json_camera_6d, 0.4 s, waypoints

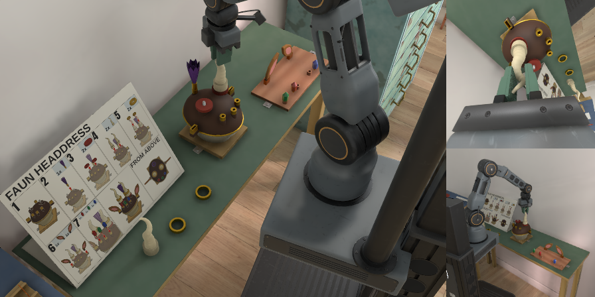R -5 -235 1330, -1 64 77, 51 66 -54, 17. Base. Camera 1152, 0 -63 -78
{"arm": {"position": [-0.005, -0.235, 1.330], "rotation": [0.859, -0.387, 0.334, 0.511, 0.665, -0.545], "gripper": 0.017}, "base": [0.000, 0.000, 0.000]}

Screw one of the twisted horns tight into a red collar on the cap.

{"arm": {"position": [-0.009, -0.234, 1.332], "rotation": [0.940, 0.273, -0.203, -0.340, 0.728, -0.595], "gripper": 0.000}, "base": [0.000, 0.000, 0.000]}
